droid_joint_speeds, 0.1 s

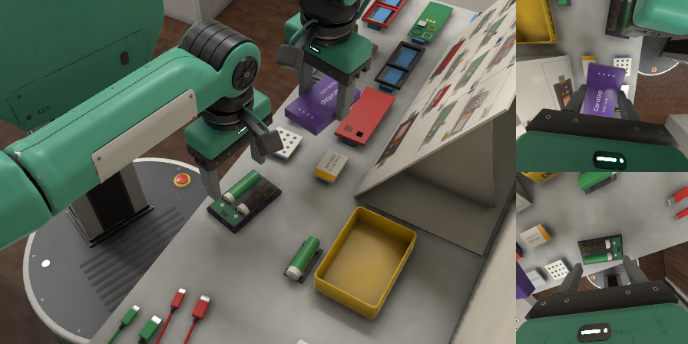R joints 100 8 -92 108 -82 86 -88, 426 86 63, 1 1 -100, 14 -99 0, 77. L joints 107 59 -93 129 104 -93 -12, 432 242 111, 1 -1 -100, -99 -14 0, 59. Torso joints 517. Camera 861 -170 704, -51 34 -79, 61 79 -5

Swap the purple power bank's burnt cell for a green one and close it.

[-0.02, 0.02, 0.04, -0.05, 0.07, 0.01, -0.07, 0.30, 0.00, 0.00, 0.00, 0.00, 0.00, 0.00, 0.00, 0.59, 0.000]
